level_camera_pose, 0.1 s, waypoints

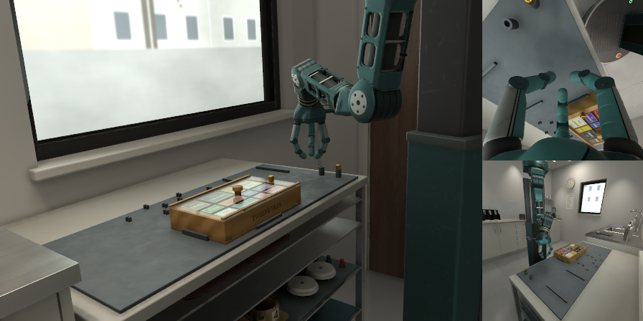R 190 270 1217, 0 100 -2, -23 -2 -97, 27, tips 0 -22 153, 19 11 153, -19 11 152. Base. Camera 381, -1 22 97, 100 6 0
R547568554500600498477498403027t500500500i500500500m500500500 B500500500

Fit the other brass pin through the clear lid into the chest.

R561568565502600499477500403027
